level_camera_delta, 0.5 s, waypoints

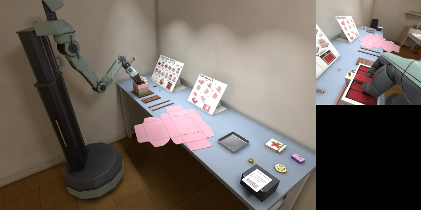R -209 694 1657, 34 92 22, 44 5 -90, 9, tips 20 36 148, 21 73 150, 8 53 78, -14 51 69. Base. Camera 824, -2 50 86, 100 5 0

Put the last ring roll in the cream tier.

R500502500500500500504t500496500i500504500m500500500r500499500
